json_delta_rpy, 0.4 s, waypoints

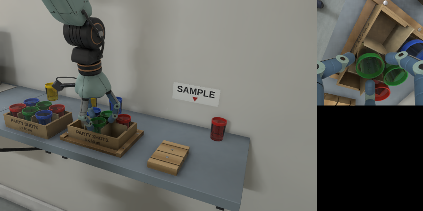R 439 -80 73, 14 -2 -99, 97 -17 15, 55, tips 0 -36 146, 31 18 146, -31 18 147. Base. Camera -172 -366 405, 91 16 -39, 20 -98 5

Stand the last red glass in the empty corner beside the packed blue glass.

{"arm": {"position": {"x": 5.0, "y": -15.9, "z": 30.8}, "rotation": {"roll": -0.3, "pitch": -0.4, "yaw": -0.7}, "grip": 0.41, "thumb": {"thumb_x": 0.0, "thumb_y": -2.0, "thumb_z": 0.0}, "index": {"index_x": 2.1, "index_y": 1.1, "index_z": 0.0}, "middle": {"middle_x": -2.0, "middle_y": 1.1, "middle_z": 0.0}}, "base": {"forward": 0.1, "left": 0.0, "turn_left": 0.0}}
